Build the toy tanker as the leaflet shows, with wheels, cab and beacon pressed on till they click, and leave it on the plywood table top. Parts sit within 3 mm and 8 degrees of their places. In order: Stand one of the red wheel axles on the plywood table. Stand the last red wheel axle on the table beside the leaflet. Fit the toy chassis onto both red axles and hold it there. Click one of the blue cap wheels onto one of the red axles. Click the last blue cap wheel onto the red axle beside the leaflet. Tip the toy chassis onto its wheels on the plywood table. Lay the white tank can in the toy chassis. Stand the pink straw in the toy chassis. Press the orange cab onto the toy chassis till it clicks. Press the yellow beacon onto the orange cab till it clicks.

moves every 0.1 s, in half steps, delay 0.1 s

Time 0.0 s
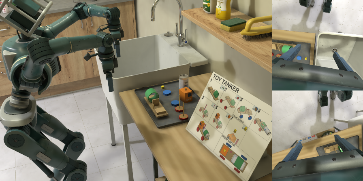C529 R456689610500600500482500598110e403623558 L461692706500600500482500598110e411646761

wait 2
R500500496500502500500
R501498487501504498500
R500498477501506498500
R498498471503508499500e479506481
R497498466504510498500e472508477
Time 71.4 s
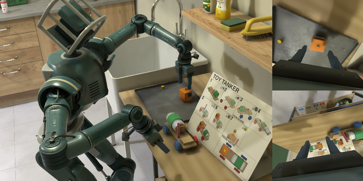C529 R512717525550585516470500595054e424674471 L548728665499600500545500410072e493656713

hold
L500510500
L500526500501500498500e502520504
L499542502e505528503
L497548501
L498546499
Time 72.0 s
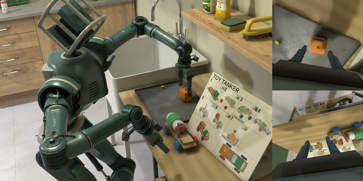C529 R512717525550585516470500595054e424673471 L547735665500600500544500410072e494660713

L500542500
L500530500
L500514500
hold
L500500500500500500478
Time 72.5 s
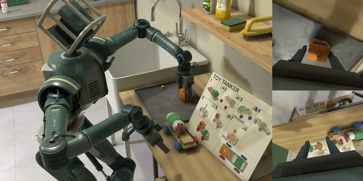C529 R512717525550585516470500595054e424673471 L547743665500600500544500410072e495663713

hold
hold
hold
hold
hold
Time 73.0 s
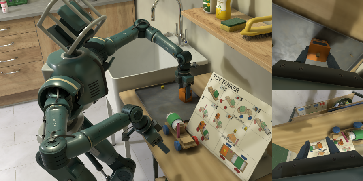C529 R512717525550585516470500595054e424673471 L547743665500600500544500410054e495663713

L500476496
L498454487
L491446456500510496500
L485454422501520494500
L484464400502530492500e531470453
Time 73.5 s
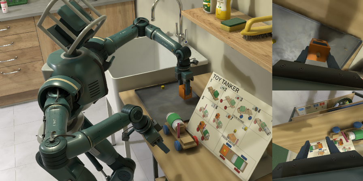C529 R512717525550585516470500595054e424673471 L546733656503600501538500407054e497659710

L485470394503536490500
L487472395504542489500
L487468395505546487500
L490464397507550488500
L492458398508552491500
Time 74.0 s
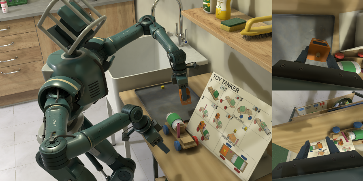C529 R512717525550585516470500595054e424674471 L543725631513599502505502400054e504653697

L493454399508552493500e523466421
L492452401506554497500
L492448401507556500500
L493450404509554505500
L494452402507554508500
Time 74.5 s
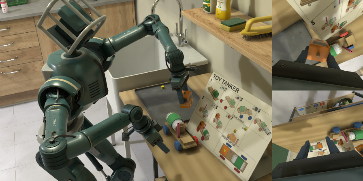C529 R512717525550585516470500595054e424674471 L541711601517599502452510413054e511645671

L493458399506554510500
L493468397505552512500
L492484394504550514500
L493520404502546513500
L496556419500542512500
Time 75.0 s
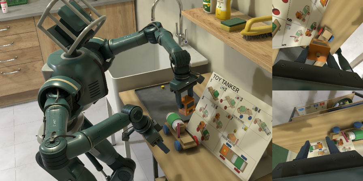C529 R512717525550585516470500595054e424674471 L539704577507600501419506442054e512647650

L500582444499538509500
L501594470499532506500
L500584488498520503500
L499562497497510501500
L500532500
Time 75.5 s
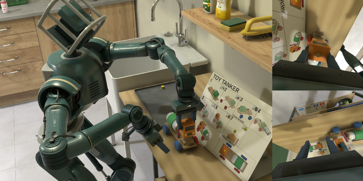C529 R512717525550585516470500595054e424674471 L538725566500600500406500466054e512661636

L500510500500502500500
hold
L500500500
L500502500
L500510500
L500520500498498499500
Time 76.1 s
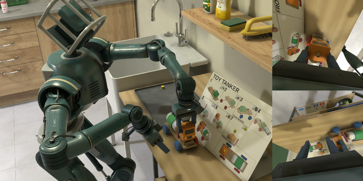C529 R512717525550585516470500595054e424674471 L538728566500600500406500467055e513663636

L500520500
L501516503
L500512500
L500512500
L500508500
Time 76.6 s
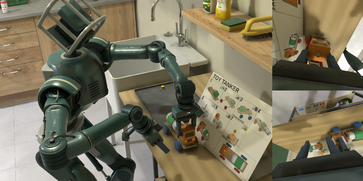C529 R512717525550585516470500595054e424674471 L538733566500600499406500466055e513666636

hold
hold
L500506500
L500512500
L500514500
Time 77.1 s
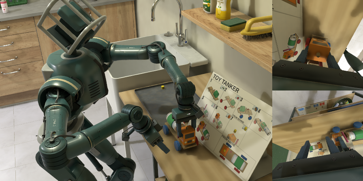C529 R512717525550585516470500595054e424674471 L538734566500600499406500466055e513666636

L500514500
L500520500
L500524500
L499524502
hold
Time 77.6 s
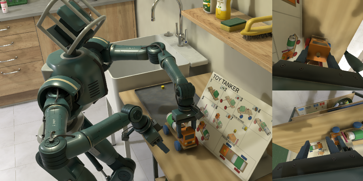C529 R512717525550585516470500595054e424674471 L538735566501600499406501466055e513667636

hold
hold
hold
hold
hold
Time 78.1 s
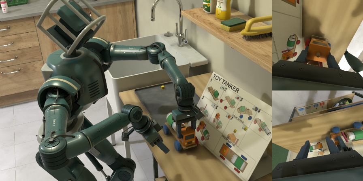C529 R512717525550585516470500595054e424674471 L538735566501600499406501466055e513667636

hold
hold
hold
hold
L499512502
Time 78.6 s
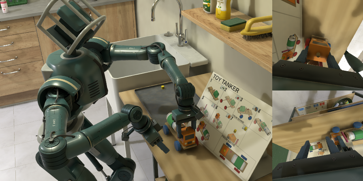C529 R512717525550585516470500595054e424674471 L538735566501600499406501466055e513667636

L500502500500500500515
L500500500
hold
hold
L500496500
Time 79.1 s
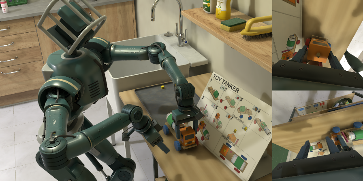C529 R512717525550585516470500595054e424674471 L538735566501600499406501466070e513667636

L500476500
L501450503500500500466
L498430520e501454522
L495426541
L490446573
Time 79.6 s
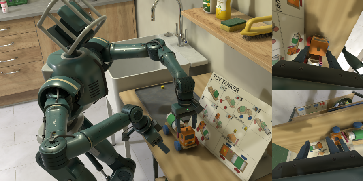C529 R512717525550585516470500595054e424674471 L538726567501600499406501466057e513661638

L488476597502498501500
L487494610
L485502614502498501500
L485506614500498500500
L485510614500496500500
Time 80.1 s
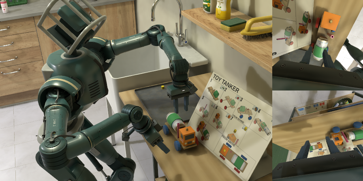C529 R512717525550585516469500595054e424674471 L535718592501600499406501465036e515654664

L486512612e475498603
L484512611502498501500
L485512609501498503500
L486512612501496503500
L486514612
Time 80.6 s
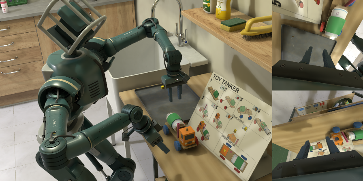C529 R512717525550585516469500595054e424674471 L531721624501600499407500463036e505656698

L484514611502498501500
L485512609503498499500e436518583
L487512610503496499500e430520577
L485514609e425526570
L485516609502498501500e417530568
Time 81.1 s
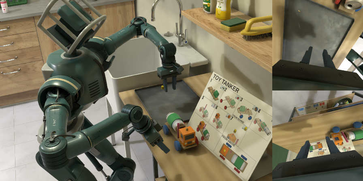C529 R512717525550585516470500595054e424673471 L527725654501600500408501460036e487662721

L487516610502498501500
L487516610
L485520609502498501500
L485524609
L487532603500498500500
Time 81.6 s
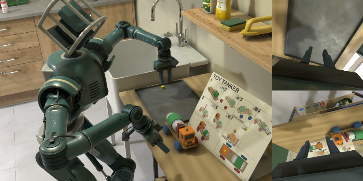C529 R512717525550585516469500595054e424674471 L523730683500600500409500459036e464672734

L490540593500498500500
L493546565
L497544533
L498528511
hold
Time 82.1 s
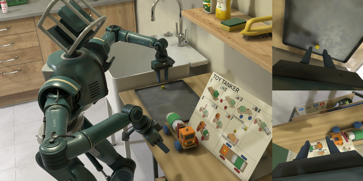C529 R512717525550585516470500595054e424674471 L520740701500600500409500458036e455676736

hold
hold
L501500498500498500500
hold
L500510500
L500526500
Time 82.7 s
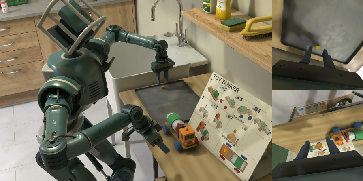C529 R512717525550585516470500595054e424674471 L520741701500600500410500457036e455676736

L500538500
L500542500
L500532500
L500516500
hold
